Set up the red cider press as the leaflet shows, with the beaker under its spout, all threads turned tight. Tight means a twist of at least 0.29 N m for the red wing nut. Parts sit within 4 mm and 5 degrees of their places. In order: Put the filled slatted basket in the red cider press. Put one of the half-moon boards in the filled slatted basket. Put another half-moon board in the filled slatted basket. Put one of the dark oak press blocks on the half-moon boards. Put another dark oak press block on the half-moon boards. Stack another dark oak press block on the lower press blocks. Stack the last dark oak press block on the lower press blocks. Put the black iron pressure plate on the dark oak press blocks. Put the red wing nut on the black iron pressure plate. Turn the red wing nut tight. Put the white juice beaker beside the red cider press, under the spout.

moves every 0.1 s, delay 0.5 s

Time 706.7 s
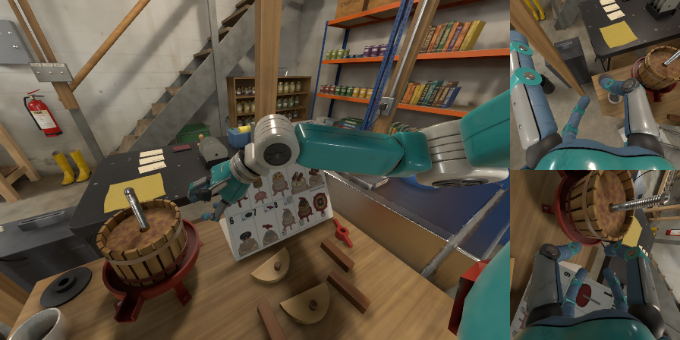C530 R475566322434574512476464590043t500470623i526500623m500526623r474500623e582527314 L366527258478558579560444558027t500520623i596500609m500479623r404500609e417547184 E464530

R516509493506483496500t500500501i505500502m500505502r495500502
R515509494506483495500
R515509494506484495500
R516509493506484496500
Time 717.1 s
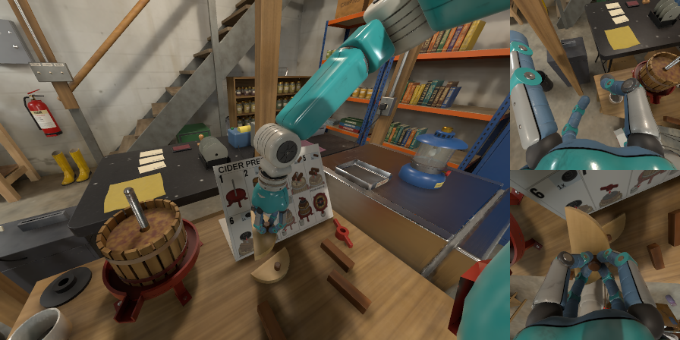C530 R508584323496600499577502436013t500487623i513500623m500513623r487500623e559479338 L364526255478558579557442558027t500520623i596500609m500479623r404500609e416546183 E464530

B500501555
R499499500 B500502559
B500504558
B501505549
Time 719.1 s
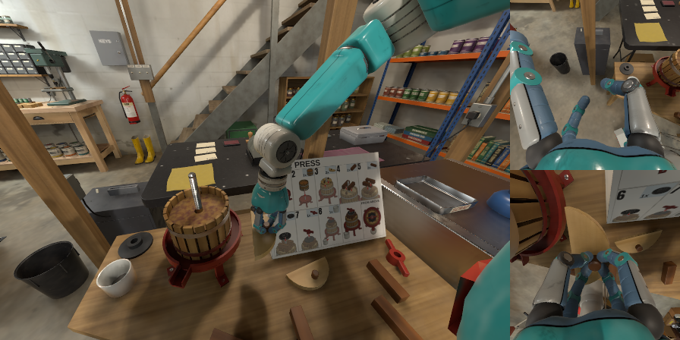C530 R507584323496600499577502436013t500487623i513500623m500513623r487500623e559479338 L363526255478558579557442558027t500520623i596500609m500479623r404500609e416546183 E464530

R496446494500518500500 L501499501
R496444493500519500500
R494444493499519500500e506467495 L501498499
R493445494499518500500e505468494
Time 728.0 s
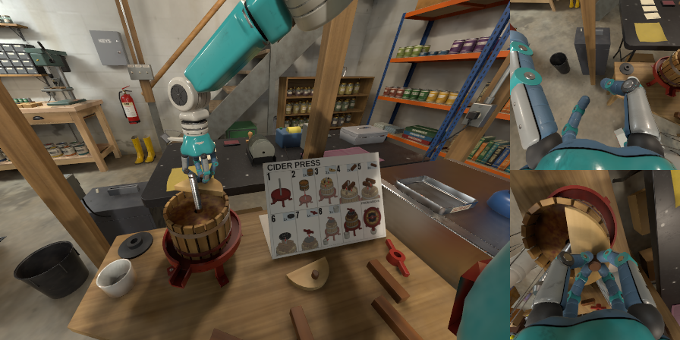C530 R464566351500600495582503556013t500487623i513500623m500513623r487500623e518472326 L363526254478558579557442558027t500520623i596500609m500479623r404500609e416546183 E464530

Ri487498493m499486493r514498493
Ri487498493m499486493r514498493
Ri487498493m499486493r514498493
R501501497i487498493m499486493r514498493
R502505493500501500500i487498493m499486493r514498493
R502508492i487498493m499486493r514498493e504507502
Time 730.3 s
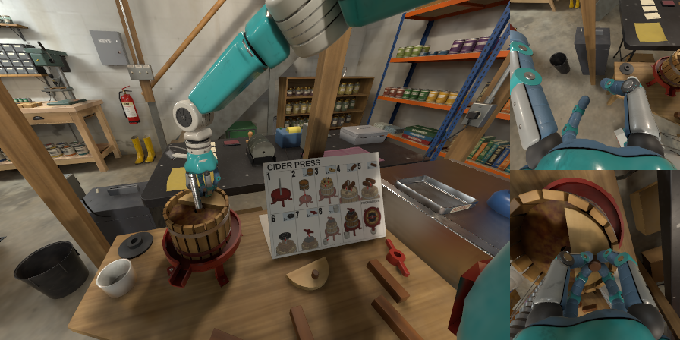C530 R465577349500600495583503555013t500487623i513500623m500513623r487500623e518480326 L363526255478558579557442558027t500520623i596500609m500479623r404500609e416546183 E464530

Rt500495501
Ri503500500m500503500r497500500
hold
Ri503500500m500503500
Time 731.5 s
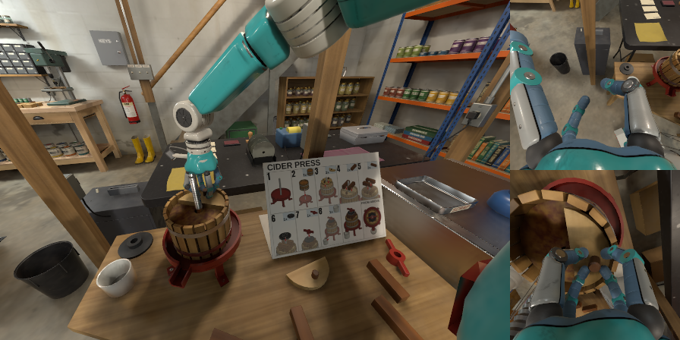C530 R464577349500600495583503555027t500478623i520500623m500519622r479500623e517481326 L363526255478557579557442558027t500520623i596500609m500479623r404500609e416546183 E464530

R501463499
R501462499
R500466499e504473500
R500471499e504479500
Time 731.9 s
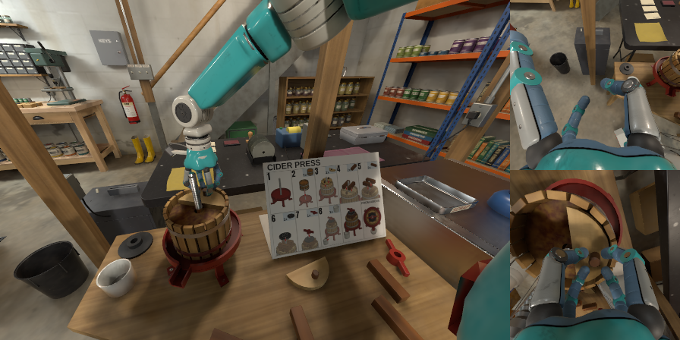C530 R464570349500600495583503555032t500478623i521500623m500524624r479500623e519476327 L363526255478558579557442558027t500520623i596500609m500479623r404500609e416546183 E464530

R500477499e504485500
R501484499i501500500
R501490499
hold
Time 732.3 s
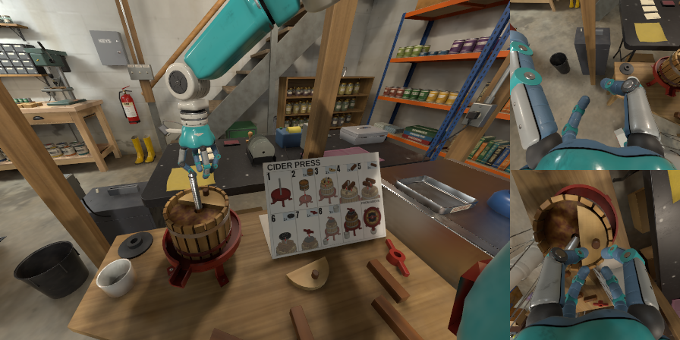C530 R464555349500600495583503555030t500478623i521500623m500522623r479500623e521464328 L363526255478557579557442558027t500520623i596500609m500479623r404500609e416546183 E464530

hold
hold
R510500496501497500500t500497500i503500500m500503500r496500500
R522501492501494500500
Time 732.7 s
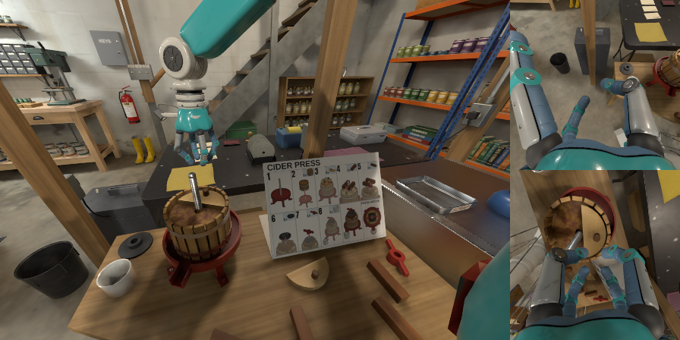C530 R465550349500600495583503555030t500478623i521500623m500522623r479500623e523459328 L363526255478558579557442558027t500520623i596500609m500479623r404500609e416546183 E464530

R534503489501492500500i503500500
R541509486502490500500
R541520486502489501500
R538531487501490501500e520508509
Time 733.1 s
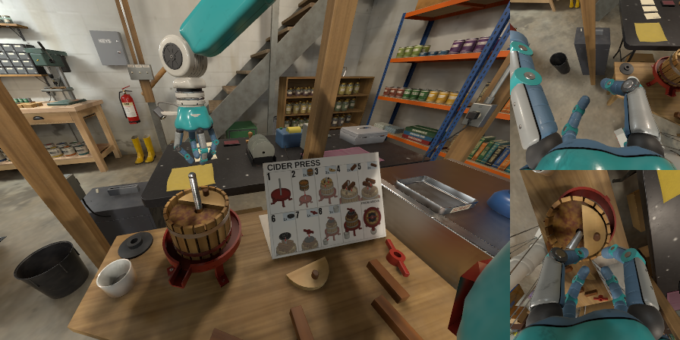C530 R466550348500600496582502557031t500478623i522500623m500522623r478500623e524458329 L363526255478558579557442558027t500520623i596500609m500479623r404500609e416546183 E464530

R533538489501492500500e518521510
R528538491501493500500e515527509
R522533492501494500500e510524506
R517526494501496500500e511522505
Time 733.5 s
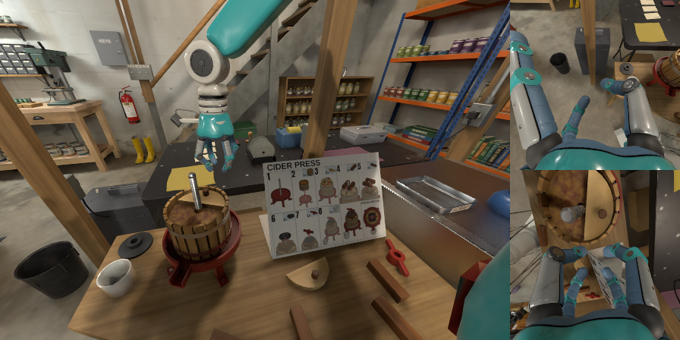C530 R484557342500600498572501569036t500475623i525500623m500525623r475500623e535452332 L363526255478557579557442558027t500520623i596500609m500479623r404500609e416546183 E464530

R513518495501497500500
R509511497500498500500
R504504498500499500500
R501500499
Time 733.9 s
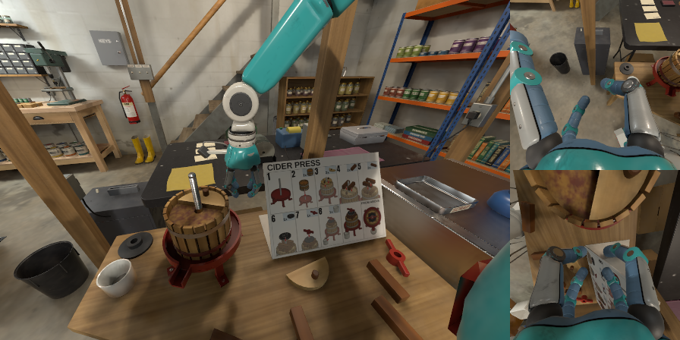C530 R496572338500600499565501576036t500475623i525500623m500525623r475500623e542462336 L363526255478558579557442558027t500520623i596500609m500479623r404500609e416546183 E464530

hold
hold
B496500499
B484500496
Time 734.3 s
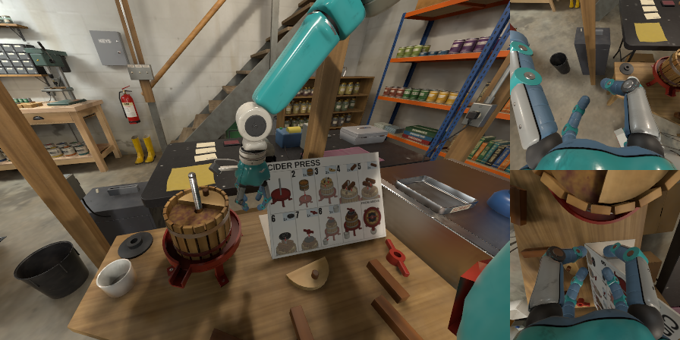C530 R499577337500600500563500578036t500475623i525500623m500525623r475500623e544467337 L363526255478557579557442558027t500520623i596500609m500479623r404500609e416546183 E464530

B473500493
B470500492
B478500493
hold
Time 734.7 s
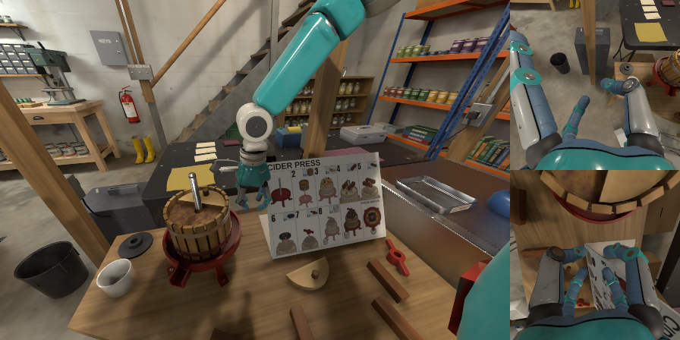C530 R499577337500600500563500578036t500475623i525500623m500525623r475500623e544466336 L363526254478558579557442559027t500520623i596500609m500479623r404500609e416546183 E464530

hold
hold
hold
hold
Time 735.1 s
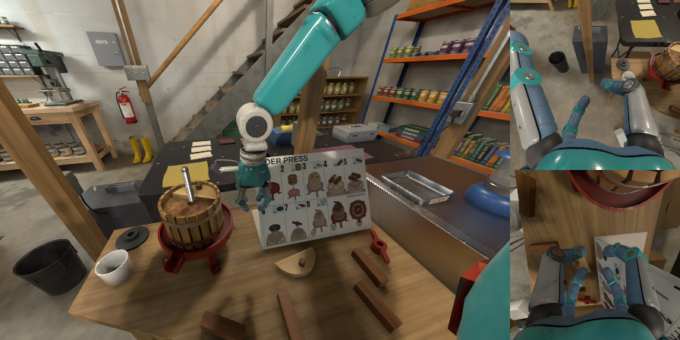C530 R498577337499600500563500578036t500475623i525500623m500525623r475500623e543467339 L363525254477557579557442558027t500520623i596500609m500479623r404500609e415547185 E464530

hold
hold
hold
hold
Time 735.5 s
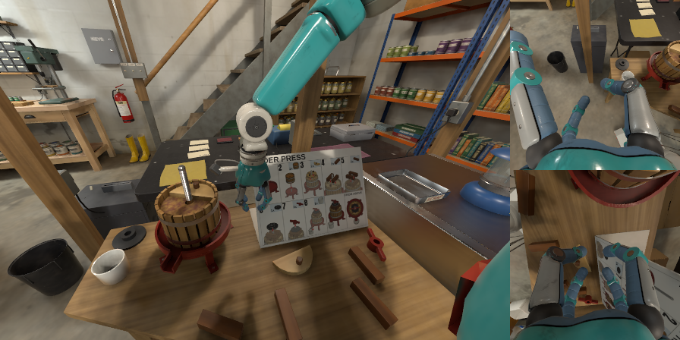C530 R499577337500600500563500578036t500475623i525500623m500525623r475500623e544467337 L363526255478557579557442558027t500520623i596500609m500479623r404500609e416546183 E464530

hold
R508505497500498500500e508507502 B500500500
R516512495501496500500e513512503
R525519491501494500500e520518504 Le499500500
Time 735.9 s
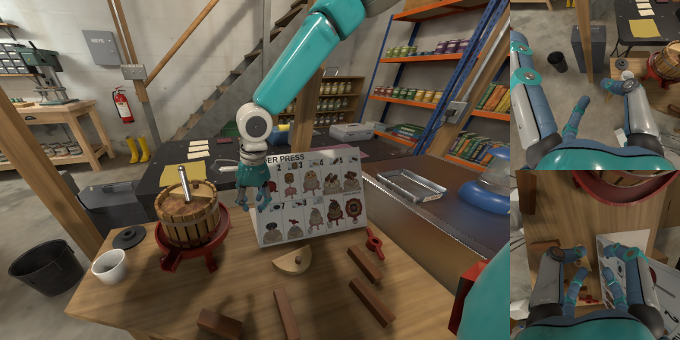C530 R499577337500600500563500578036t500475623i525500623m500525623r475500623e544466336 L363526255478558579557442559027t500520623i596500609m500479623r404500609e416546183 E464530

R532524488501492500500e524523503
R536528487502490501500e529524502
R538530487502490501500e529526500
R538529487501490500500e531526498
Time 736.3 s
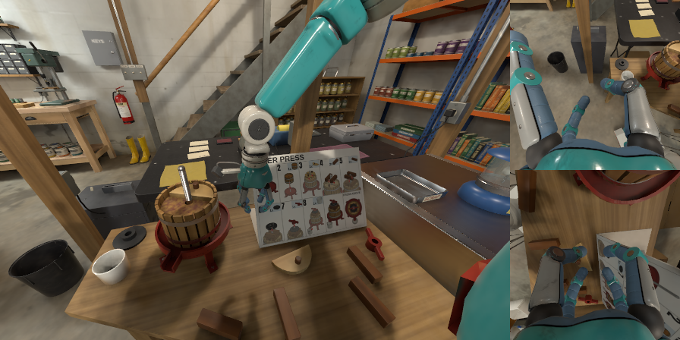C530 R502580336500600500560500580036t500475623i525500623m500525623r475500623e547469337 L363526255478558579557442558027t500520623i596500609m500479623r404500609e416546183 E464530

R534525488501491500500e529525496
R529521490502493500500
R523517492502494500500
R515512494501495500500
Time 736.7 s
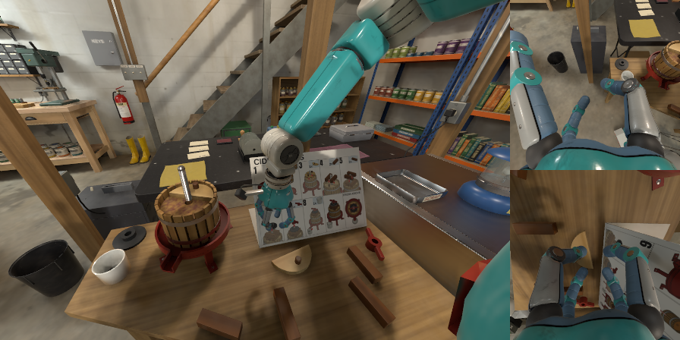C530 R517592330499600502549499587036t500475623i525500623m500525623r475500623e559479338 L363526255478558579557442558027t500520623i596500609m500479623r404500609e416546183 E464530

R510507496500497500500
R506503498
hold
hold
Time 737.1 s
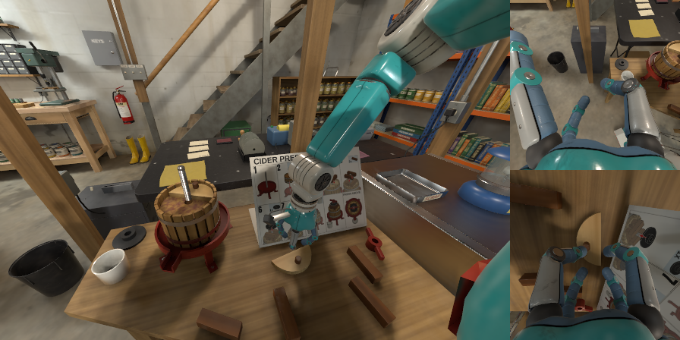C530 R530603325498600504537497593036t500475623i525500623m500525623r475500623e569488337 L363526255478557579557442558027t500520623i596500609m500479623r404500609e416546183 E464530

hold
hold
hold
hold
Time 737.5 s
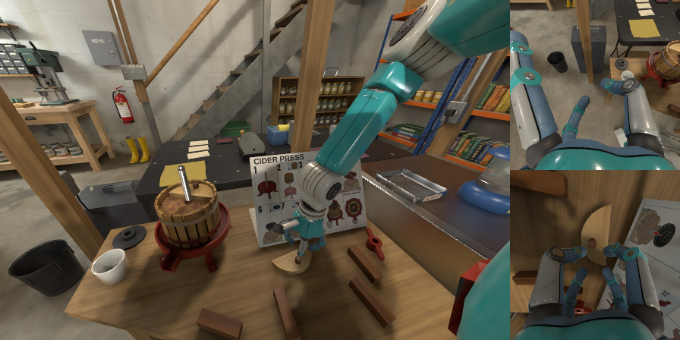C530 R532604325498600504535497593036t500475623i525500623m500525623r475500623e570490336 L363526255478557579557442558027t500520623i596500609m500479623r404500609e416546183 E464530

R500506498
R501515498
R501521498500501500500
R500524498
R501523499e491518495
R501519499
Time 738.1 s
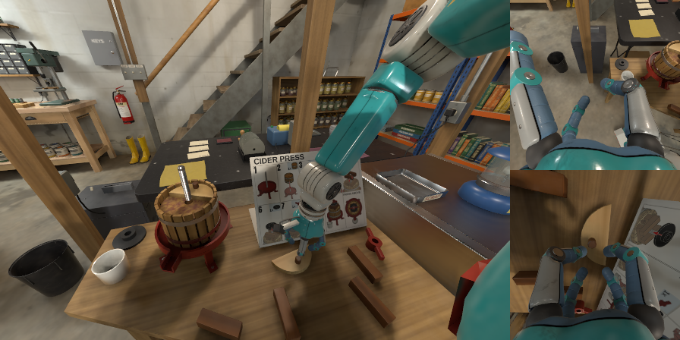C530 R532607324498600504535497593036t500475623i525500623m500525623r475500623e570491336 L363526255478557579557442558027t500520623i596500609m500479623r404500609e416546183 E464530

R500513500
R500508499
hold
R500500500
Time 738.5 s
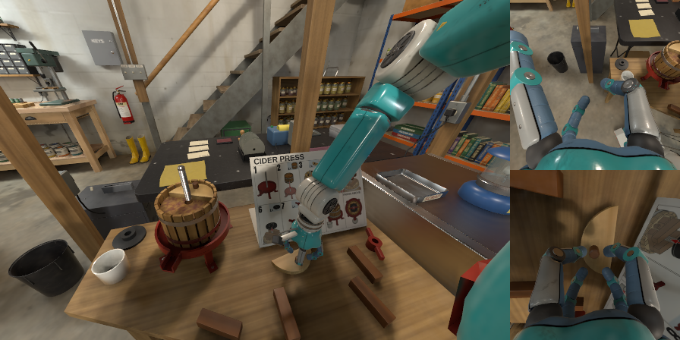C530 R533616324498600504536497593036t500475623i525500623m500525623r475500623e567499334 L363526255478558579557442558027t500520623i596500609m500479623r404500609e416546183 E464530

hold
hold
Rt500504500i496500500m500495500r505500500
Rt500505500i495500500r506500500
